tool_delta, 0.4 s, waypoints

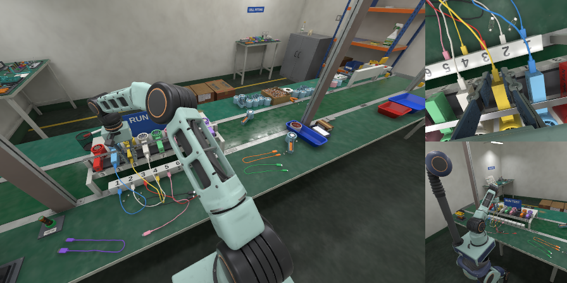R -387 558 498, 1 100 -2, -91 0 -42, 24. Base. Camera 716, 0 67 74, 100 0 0

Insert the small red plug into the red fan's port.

R507492476 B500500500
